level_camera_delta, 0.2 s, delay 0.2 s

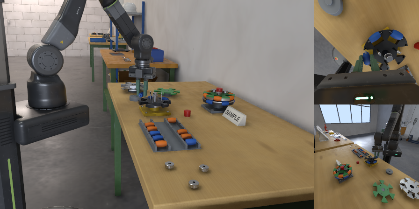R -59 306 1266, 0 100 0, 96 0 -29, 21. Base. Camera 388, 1 27 96, 100 -3 0

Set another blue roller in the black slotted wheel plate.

R499506500500498500495 B500500500
